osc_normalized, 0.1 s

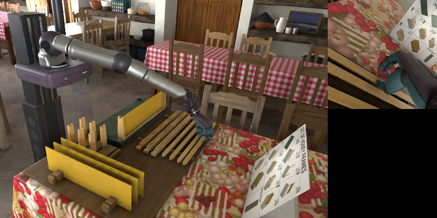R 763 281 815, 0 0 -100, 100 0 0, 23, tips 15 28 124, 24 66 125, 6 66 125, -10 40 66, -22 39 59. Base. Camera 1083 -804 1526, -41 79 -45, 88 48 5

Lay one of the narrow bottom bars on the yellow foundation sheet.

[0.000, -0.002, -0.021, 0.000, 0.000, 0.000, 0.52, 0.000, 0.000, 0.000, 0.000, 0.000, 0.000, 0.000, 0.000, 0.000, 0.000, 0.000, 0.000, 0.000, 0.000, 0.000, 0.000, 0.000, 0.000]
